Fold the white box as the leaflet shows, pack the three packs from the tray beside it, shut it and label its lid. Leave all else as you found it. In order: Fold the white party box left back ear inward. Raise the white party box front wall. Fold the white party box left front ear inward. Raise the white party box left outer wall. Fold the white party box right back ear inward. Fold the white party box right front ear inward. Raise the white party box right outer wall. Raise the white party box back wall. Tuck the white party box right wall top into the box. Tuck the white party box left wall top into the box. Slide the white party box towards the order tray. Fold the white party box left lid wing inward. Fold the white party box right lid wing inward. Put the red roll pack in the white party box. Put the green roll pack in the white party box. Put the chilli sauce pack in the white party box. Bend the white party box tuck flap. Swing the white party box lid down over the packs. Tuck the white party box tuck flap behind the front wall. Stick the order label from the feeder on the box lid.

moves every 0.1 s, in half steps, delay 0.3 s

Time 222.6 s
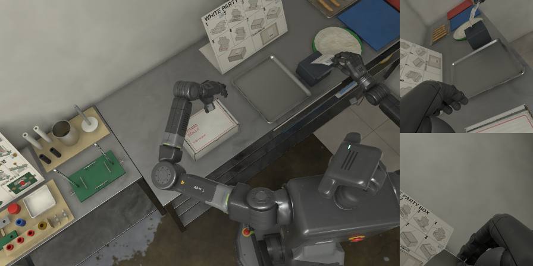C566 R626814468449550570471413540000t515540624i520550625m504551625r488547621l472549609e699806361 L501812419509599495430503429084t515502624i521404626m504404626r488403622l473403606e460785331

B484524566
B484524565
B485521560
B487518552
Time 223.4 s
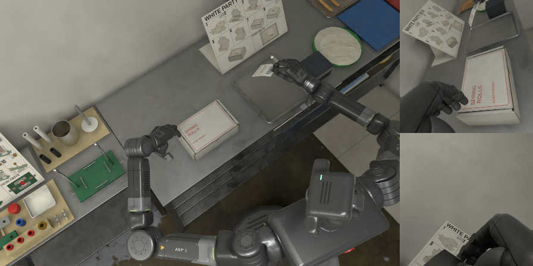C566 R561814456430550551460413529000t515540624i520550625m504551625r488547621l472549609e665806377 L457812370511599499455504411084t515502624i521404626m504404626r488403622l473403606e446785277

hold
hold
hold
hold
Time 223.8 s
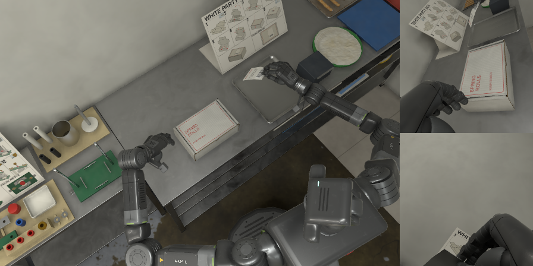C566 R554814455428550548459413528000t515540624i520550625m504551625r488547621l472549609e661806379 L454812365511599499458503409083t515502624i521404626m504404626r488403622l473403606e445785271

hold
hold
hold
hold
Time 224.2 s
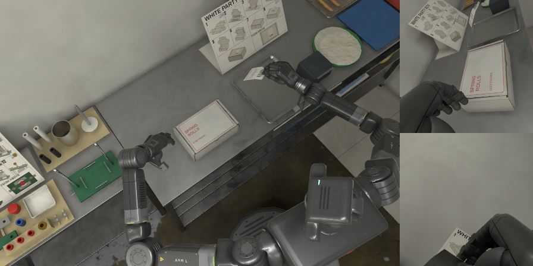C566 R554814454428550548459413528000t515540624i520550625m504551625r488547621l472549609e661806379 L453812365511599499459504409083t515502624i521404626m504404626r488403622l473403606e445785271

hold
Re497508494
Re494516491
Re493520490
